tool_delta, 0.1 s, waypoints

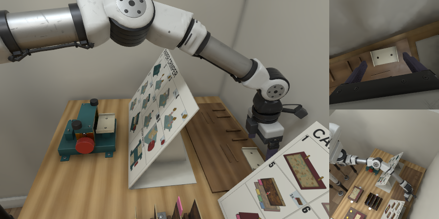R 329 411 422, 25 97 2, 7 0 -100, 101. Base. Camera 480, 4 57 82, 100 -7 0

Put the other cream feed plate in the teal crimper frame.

R489500541500499500500 B500499500
